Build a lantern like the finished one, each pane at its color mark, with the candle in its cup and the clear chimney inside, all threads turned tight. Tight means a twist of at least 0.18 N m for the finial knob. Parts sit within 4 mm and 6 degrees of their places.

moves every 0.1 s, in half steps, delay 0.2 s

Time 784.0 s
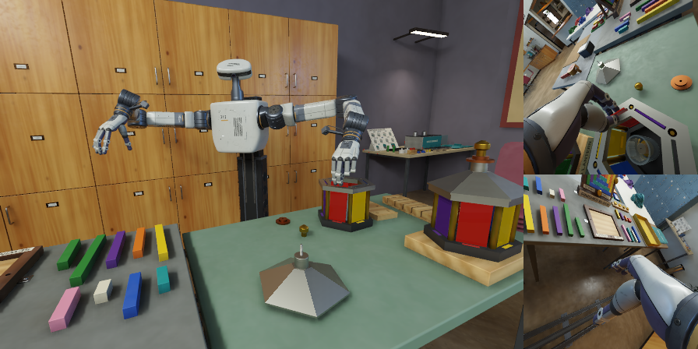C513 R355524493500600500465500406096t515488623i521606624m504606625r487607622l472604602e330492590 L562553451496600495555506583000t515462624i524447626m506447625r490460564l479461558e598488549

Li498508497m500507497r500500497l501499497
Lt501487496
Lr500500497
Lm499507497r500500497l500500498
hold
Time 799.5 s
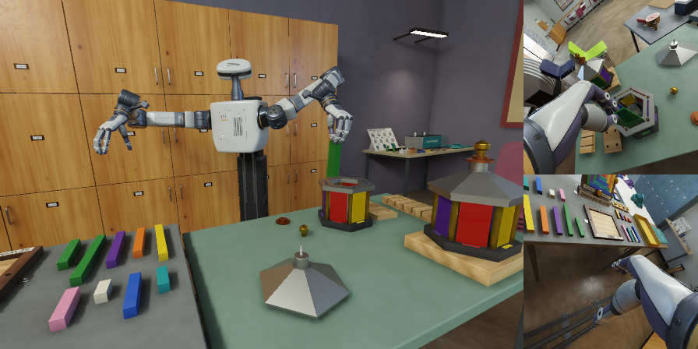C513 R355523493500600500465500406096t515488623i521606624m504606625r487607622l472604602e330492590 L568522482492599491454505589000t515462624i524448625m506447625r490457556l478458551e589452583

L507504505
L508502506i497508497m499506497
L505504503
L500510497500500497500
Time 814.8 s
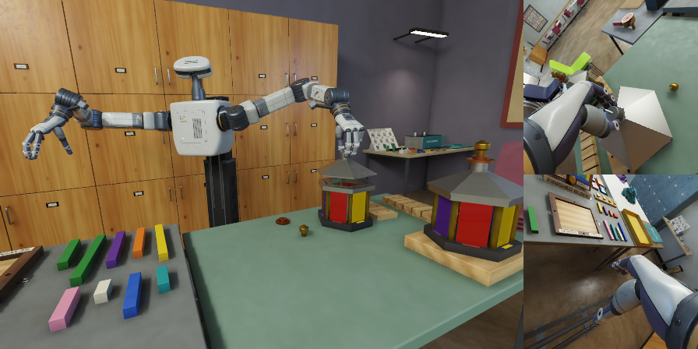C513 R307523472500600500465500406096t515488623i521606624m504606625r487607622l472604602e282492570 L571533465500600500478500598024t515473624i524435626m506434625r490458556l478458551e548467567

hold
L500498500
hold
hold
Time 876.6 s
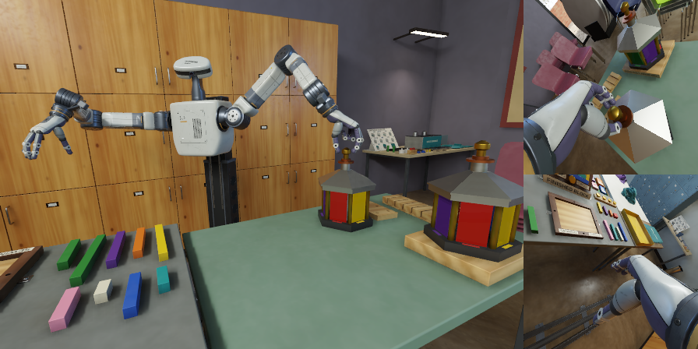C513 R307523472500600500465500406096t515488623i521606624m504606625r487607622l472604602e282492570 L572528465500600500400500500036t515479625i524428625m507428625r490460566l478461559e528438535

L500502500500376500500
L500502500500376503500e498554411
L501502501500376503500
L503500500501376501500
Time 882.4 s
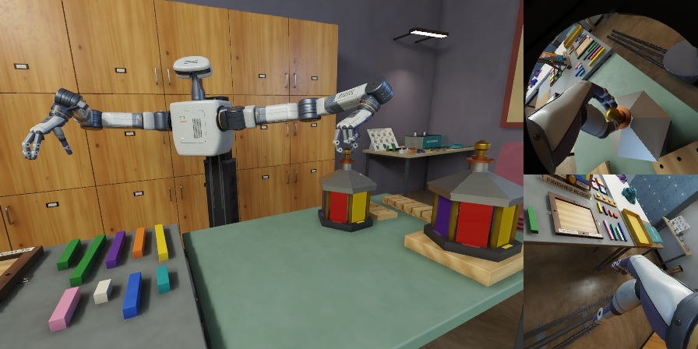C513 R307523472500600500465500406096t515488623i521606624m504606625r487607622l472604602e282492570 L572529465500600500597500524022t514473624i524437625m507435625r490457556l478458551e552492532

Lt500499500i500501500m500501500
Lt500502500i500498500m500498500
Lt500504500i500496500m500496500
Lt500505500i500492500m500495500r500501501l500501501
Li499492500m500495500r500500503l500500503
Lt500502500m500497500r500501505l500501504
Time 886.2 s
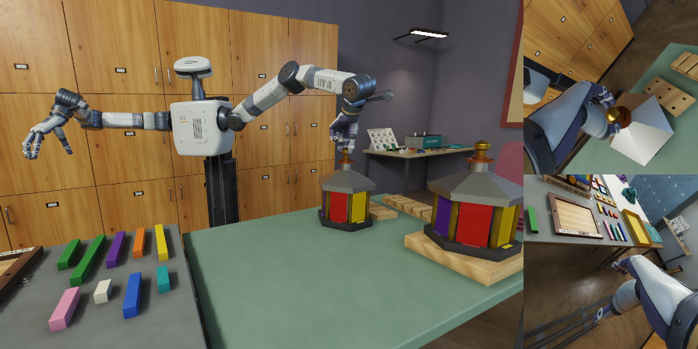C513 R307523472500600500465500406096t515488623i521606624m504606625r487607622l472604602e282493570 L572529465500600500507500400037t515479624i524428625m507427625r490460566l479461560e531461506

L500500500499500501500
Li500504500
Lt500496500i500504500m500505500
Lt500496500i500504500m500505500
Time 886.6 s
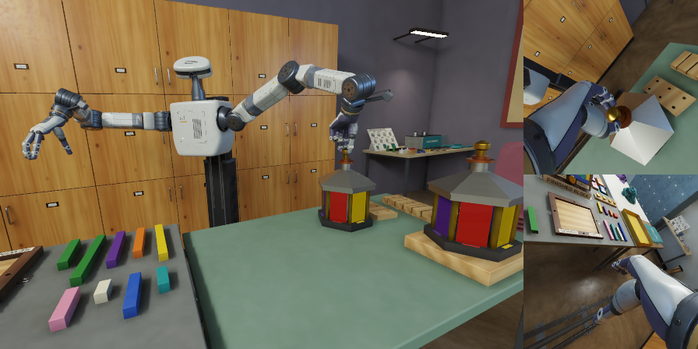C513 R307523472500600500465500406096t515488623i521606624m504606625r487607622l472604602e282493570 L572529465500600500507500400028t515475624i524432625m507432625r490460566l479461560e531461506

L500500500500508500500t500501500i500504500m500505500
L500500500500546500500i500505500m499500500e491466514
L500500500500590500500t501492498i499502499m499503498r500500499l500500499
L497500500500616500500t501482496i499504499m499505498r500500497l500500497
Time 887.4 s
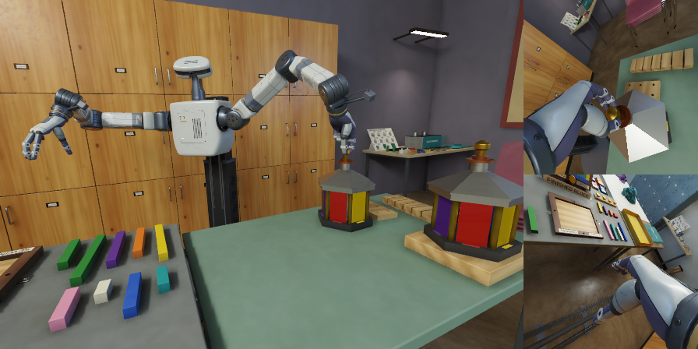C513 R307524472500600500465500406096t515488623i521606624m504606625r487607622l472604602e282492570 L571529465500600500426500432022t517472624i524435625m506435625r490460563l479461557e529446519

L501498501500624500500r500500497
L500498503500624500500r500500497l500500498
L499498501497622500500e524502608
L501498501497612500500t498481494r500499497l500500498
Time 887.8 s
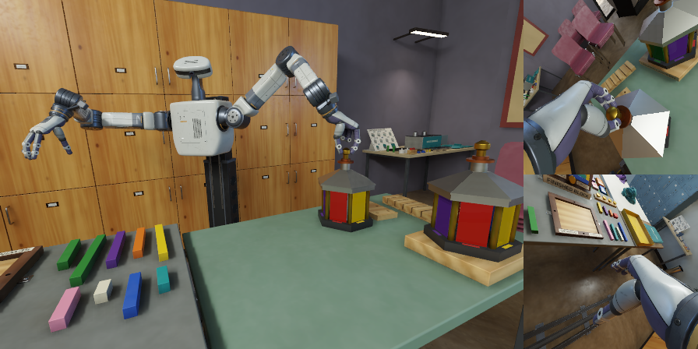C513 R307524472500600500465500406096t515488623i521606624m504606625r487607622l472604602e282492570 L571529465499600501400499508022t516472624i524436625m506435625r490460560l479460554e532441539

L501498501499602499500
L501498501499592499500
L503498500499586499500r500499499l500499499
L506498500499584501500
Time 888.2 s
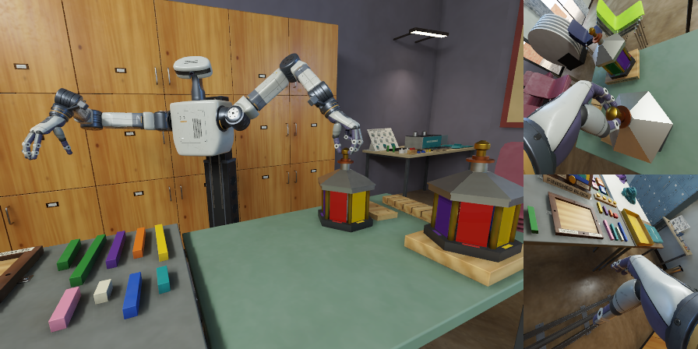C513 R307524472500600500465500406096t515488623i521606624m504606625r487607622l472604602e282492570 L571529466500600501429499570022t516472624i524436625m506435625r490459557l479460552e538446556

L504498502500584500500
L503498500500586500500t498483495i499507498m500509497r499499499l500499499
L500498500499588499500t497487497i499505499m500507498
L500498500499594499500r499499499
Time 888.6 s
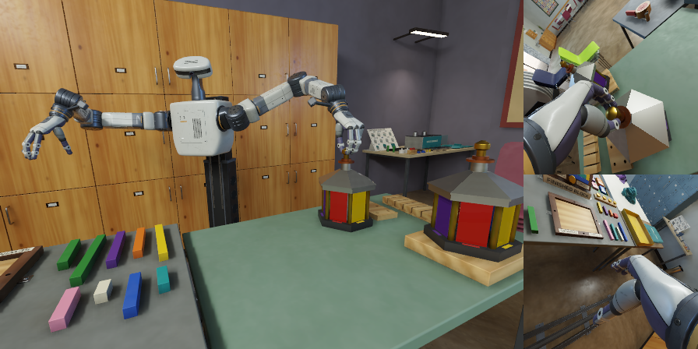C513 R307523472500600500465500406096t515488623i521606624m504606625r487607622l472604602e282492570 L572529466500600501477499597022t516472624i524436625m506435625r490458557l478459551e547465567

L501498499500606500500m500508497
L501500499500616500500t499486496i499506498
L501500499500622500500t499484495i499507498m500510496r500499500
L501500499499624499500t500482494i499508497
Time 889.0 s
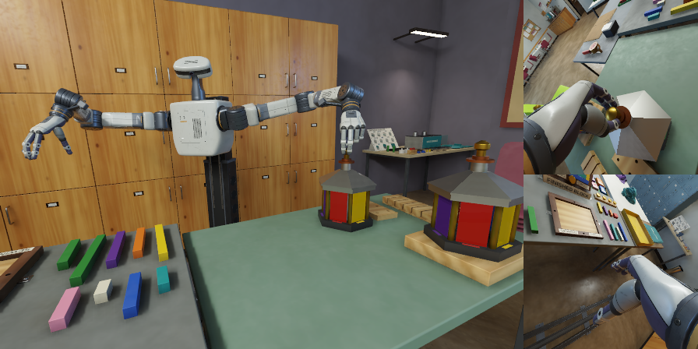C513 R307523472500600500465500406096t515488623i521606624m504606625r487607622l472604602e282492570 L572529466500600500543500590023t514472624i524436625m506434626r489457556l478458551e554484560

L501500499501626499500t500481494m500511496
L499500499500604500500
L497502500503560500500
hold
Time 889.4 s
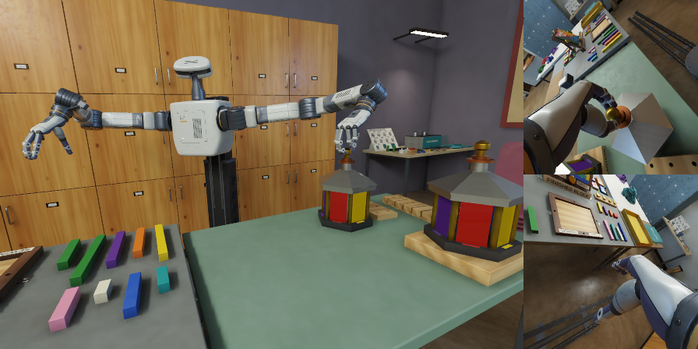C513 R307524472500600500465500406096t515488623i521606624m504606625r487607622l472604602e282492570 L572529465500600499594501533022t514472624i524436625m506434626r490457556l478458551e553491536

L501500504t500484495i498506498m500510496
Lt499487497i499505499m500508497
hold
Li499505499
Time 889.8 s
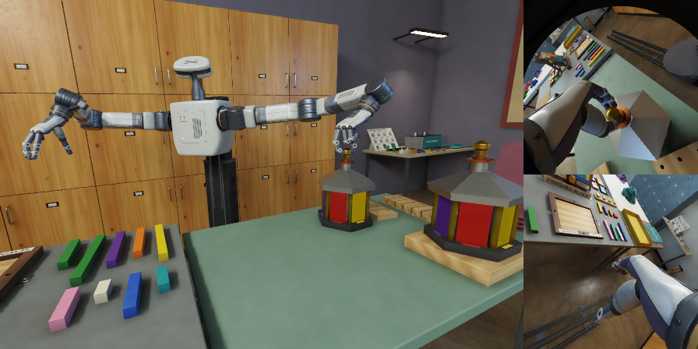C513 R307523472500600500465500406096t515488623i521606624m504606625r487607622l472604602e282492570 L572529465500600500597500524022t514472624i524436625m506434625r490457556l478458551e552492532

L500500500500500500500t500493498i499503499m500505498
Lt500499500i499500500m500501500
Lt500502500i500498500m500498500
Lt500504500i500496500m500496500
Lt500506500i500493500m500494500r500501502l500501501
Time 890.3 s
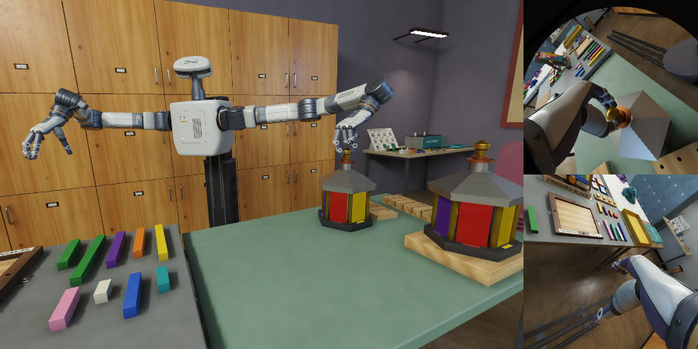C513 R307523472500600500465500406096t515488623i521606624m504606625r487607622l472604602e282492570 L572529465500600500597500524025t514474625i524435625m506433626r490457556l478458551e552492532

Li500493500r500502503l500501503
Lt500502500i500496500r500502507l501502506
Li500499500r500500505l500500504
L500498500500480500500t501500500r500501503l500500502
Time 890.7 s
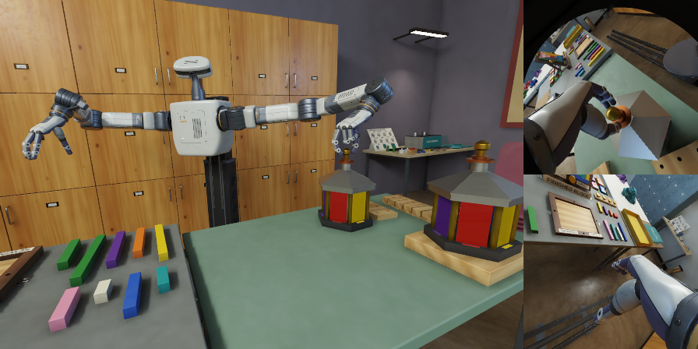C513 R307524472500600500465500406096t515488623i521606624m504606625r487607622l472604602e282492570 L572529465500600500597500524037t514479625i524427625m506427626r490459559l478460554e552492532

L500498500500442500500r500500502l500500502
L501496501500406500500m500501499r500500502
L501496504500390500500r500500502
L498498504499384501500r500500502l501500502
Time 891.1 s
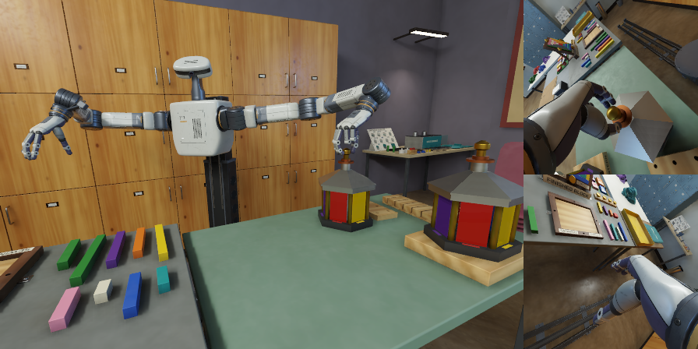C513 R307524472500600500465500406096t515488623i521606624m504606625r487607622l472604602e282492570 L572529465501600501585499553037t515479625i524428625m506427626r490459564l478460557e554489543

L497500500497384500500
L496500498497386500500r500501501
L497500500497396500500l500501501e473412557
L497500500497402500500
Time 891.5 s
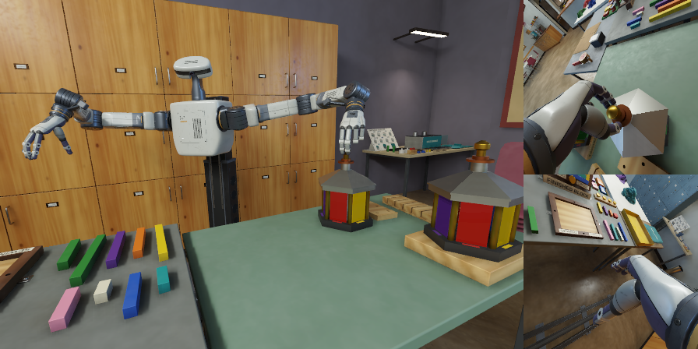C513 R307524472500600500465500406096t515488623i521606624m504606625r487607622l472604602e282492570 L572529466500600501524499597036t515479625i524428625m506428625r490459566l479460559e552480564

L499500499500410500500
L497500497500414500500
L499500499499418501500
L499500499499418501500
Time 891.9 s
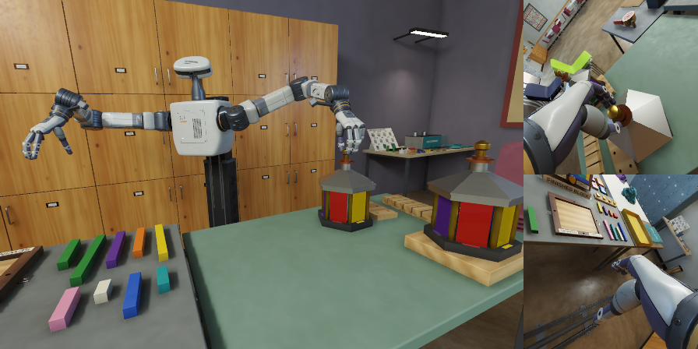C513 R307523472500600500465500406096t515488623i521606624m504606625r487607622l472604602e282492570 L572529466500600501464499593036t515479625i524428625m506428625r490460566l478461560e545459565

L499500499499418501500
L499502499500412500500e464452430
L499502499500400500500
L501500499500390500500
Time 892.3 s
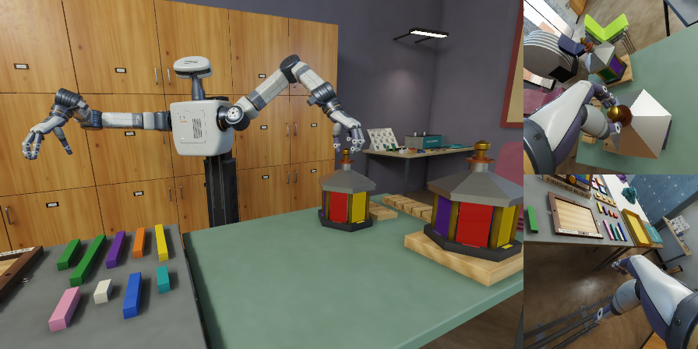C513 R307524472500600500465500406096t515488623i521606624m504606625r487607622l472604602e282492570 L571529466500600501420499561036t515479625i524428625m506428625r490460566l478461560e535442552

L504500499500384500500
L501500499500384500500
L499502499500386500500
L500502500500386500500e488528406
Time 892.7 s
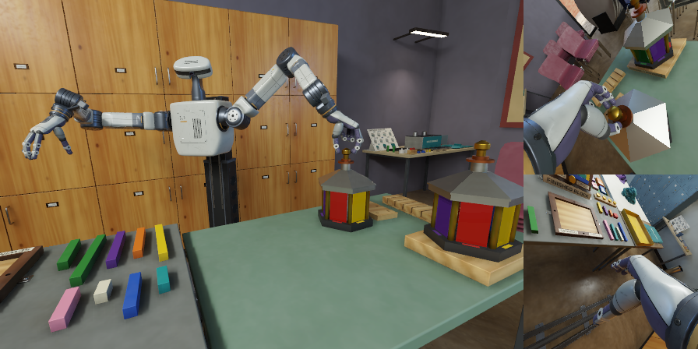C513 R307524472500600500465500406096t515488623i521606624m504606625r487607622l472604602e282492570 L571529465500600500400500490036t515479625i524428625m506428625r490460566l478461560e531441535

L500502500500386500500
L500502500501386501500
L500500500501386501500e493554420
L503500500501406501500
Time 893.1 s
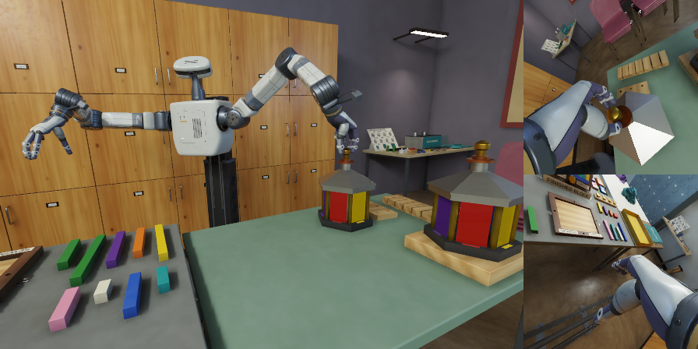C513 R307524472500600500465500406096t515488623i521606624m504606625r487607622l472604602e282492570 L571529465500600500435500424036t515479625i524428625m506428625r490460566l478461560e530448518

L501500499500448500500
hold
hold
L500498503500500500500
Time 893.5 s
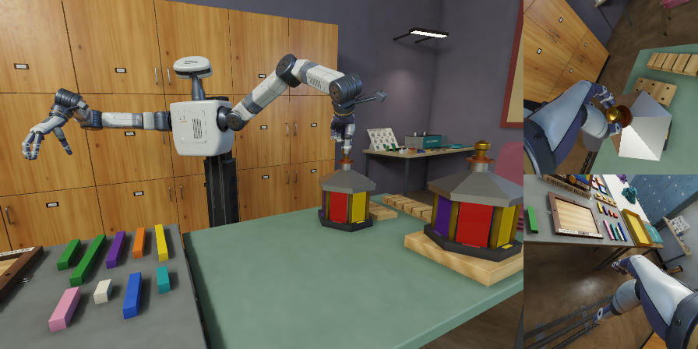C513 R307524472500600500465500406096t515488623i521606624m504606625r487607622l472604602e282492570 L571529465500600500472500404036t515479625i524428625m506428625r490460566l478461560e529454510

Lt500494500i500504500m500504500
Li500505500
L501498499t500494500m500504500
Lt500500499i500505500m500504500
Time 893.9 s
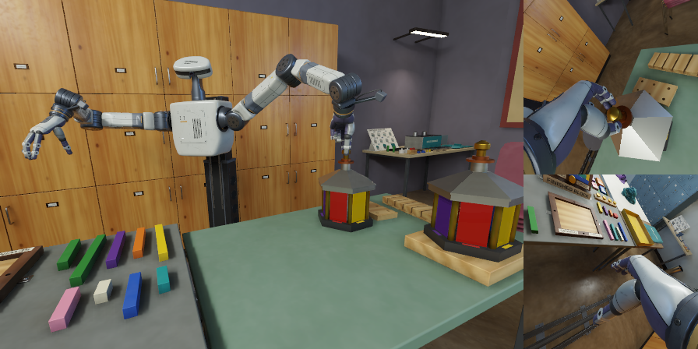C513 R307524472500600500465500406096t515488623i521606624m504606625r487607622l472604602e282492570 L571529465500600500472500404030t515475625i524431625m506431625r490460566l478461560e529454510

Li500505500m500504500
Li500505500m500504500
L500500500500504500500i499500500m500504500
L500500500500532500500t500497500i499502500m500501500
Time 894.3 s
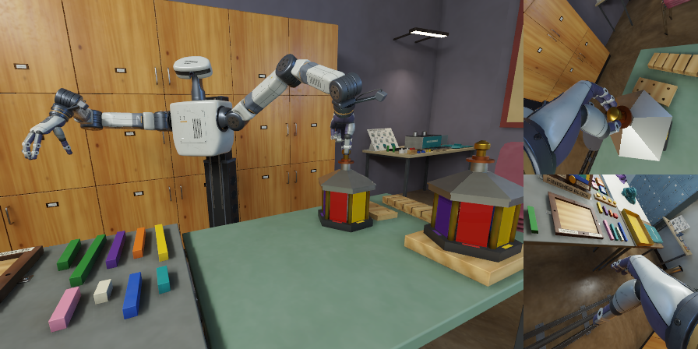C513 R307524472500600500465500406096t515488623i521606624m504606625r487607622l472604602e282492570 L572529465500600500472500404026t515476624i524435626m506435625r490460566l478461560e529454510

L500500500500564500500t501484497i499508498m500505498r500500498l501499498e491460532
L499500499499586499500t502474492i499514495m499510495r500500497
L499500501499592499500t502475492m499511495l501499497
L499500501500594500500t502474491i498515495m499513495r500500497
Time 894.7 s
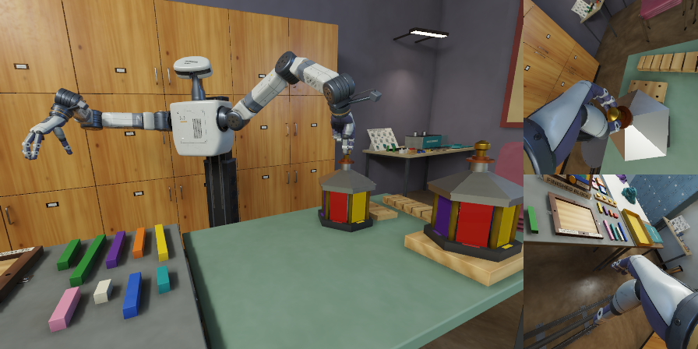C513 R307524472500600500465500406096t515488623i521606624m504606625r487607622l472604602e282493570 L572529465500600500441500419022t516473624i524436625m506436625r490460564l479460558e528449515

L500500500500592500500r500500497l501500498e503462570
L500500500500592500500t502473490i497516495m500514494l500500498
L499500501500592500500t502471489r500500497l500500498
L499500501500592500500l500500498
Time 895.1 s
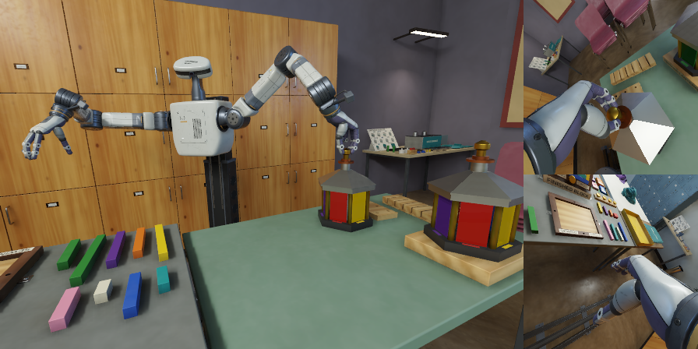C513 R307523472500600500465500406096t515488623i521606624m504606625r487607622l472604602e282492570 L572529465500600500405500468021t516473624i525437625m506437625r490460561l479460555e529441528

L499500501500592500500r500499497l500499498e515494580
L500500500500592500500
L500500500499592501500r500499498l500499498
L501500501499590501500
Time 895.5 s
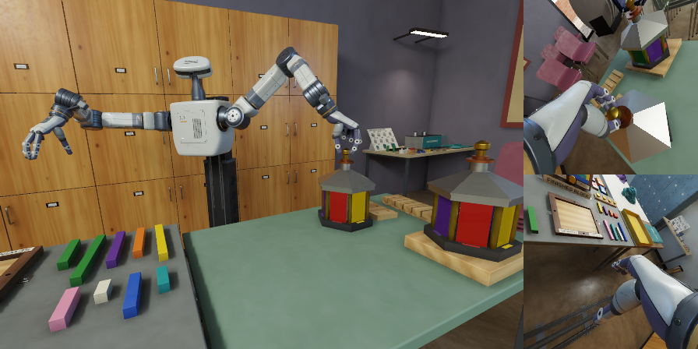C513 R307524472500600500465500406096t515488623i521606624m504606625r487607622l472604602e282492570 L571529465500600501404500529021t516473624i525437626m506437625r490459558l478459553e532440544

L501500501500586500500
L501500501499560499500t501471489i497516494r500499499l500499499
L500500500499530499500
L500500500
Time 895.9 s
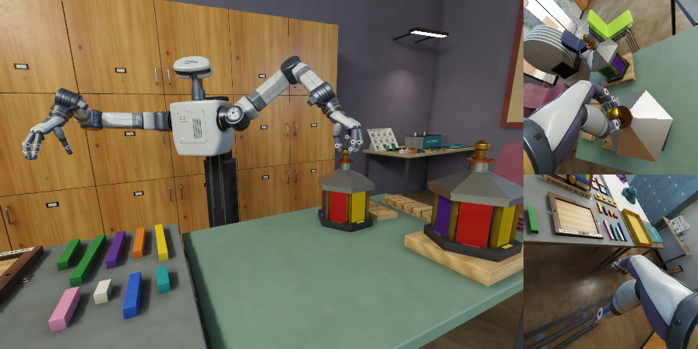C513 R307523472500600500465500406096t515488623i521606624m504606625r487607622l472604602e282492570 L572529465500600500433500575021t516473624i525437625m506437625r490459557l478459551e538447558

Lr499498499
hold
hold
hold
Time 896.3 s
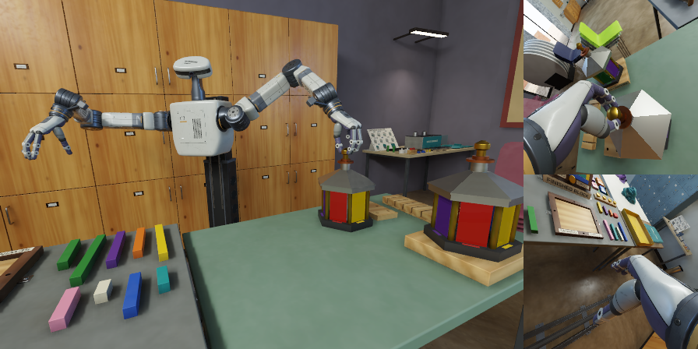C513 R307524472500600500465500406096t515488623i521606624m504606625r487607622l472604602e282492570 L572529465500600500436500577021t515473624i525437625m506437625r490457556l478458551e539448559

hold
L500500503
hold
hold
hold
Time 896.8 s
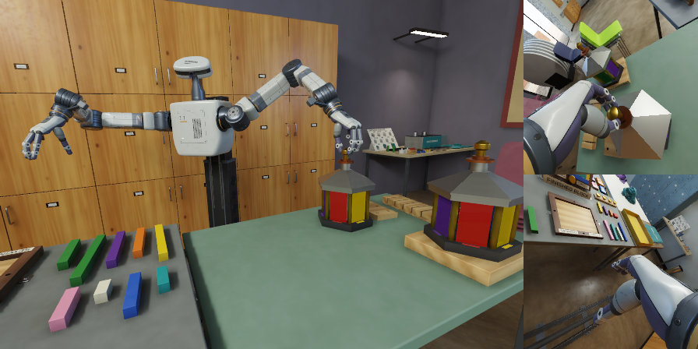C513 R307524472500600500465500406096t515488623i521606624m504606625r487607622l472604602e282492570 L572529466500600500436500577021t515473624i525437625m506437625r489457556l478458551e539448559

hold
L500500500500528500500
L500500500500556500500
L501500501500574500500
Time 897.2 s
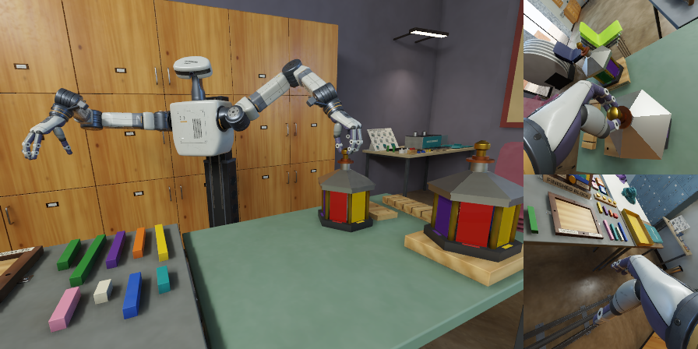C513 R307524472500600500465500406096t515488623i521606624m504606625r487607622l472604602e282492570 L571529466500600500440500580021t515473624i525437625m506437625r489457556l478458551e540449560

L503500503500576500500
L501498501500578500500
L499498499500572500500
L499498499499550499500
